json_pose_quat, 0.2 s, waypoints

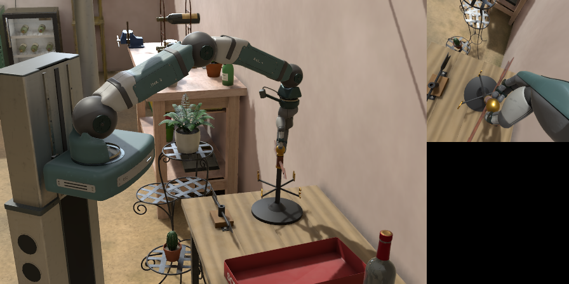R 455 465 240, 9 -60 -80, -12 79 -60, 33, tips 15 23 124, 24 71 126, 7 71 125. Base. Camera 776 -1085 897, -31 87 -38, 94 34 0
{"arm": {"position": [0.455, 0.465, 0.240], "rotation": [0.022, -0.070, 0.945, -0.318], "gripper": 0.033, "thumb": [0.015, 0.023, 0.124], "index": [0.024, 0.071, 0.126], "middle": [0.007, 0.071, 0.125]}, "base": [0.000, 0.000, 0.000]}

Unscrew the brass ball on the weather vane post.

{"arm": {"position": [0.457, 0.464, 0.240], "rotation": [-0.061, 0.177, 0.931, -0.313], "thumb": [0.016, 0.023, 0.124]}}
